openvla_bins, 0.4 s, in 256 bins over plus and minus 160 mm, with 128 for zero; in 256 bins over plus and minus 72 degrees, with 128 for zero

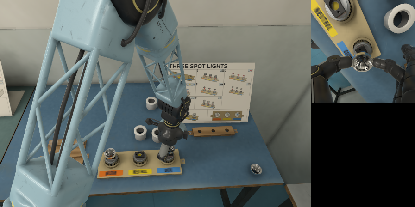R 56 189 913, -2 69 72, 44 -65 62, 40, tips 0 -34 158, 30 95 176, 0 29 160, -30 98 175. Base. Camera 873, 2 -69 -72

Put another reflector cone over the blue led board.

128 130 129 128 128 128 43 128 128 128 128 128 128 128 128 128 128 128 128 128 128 128
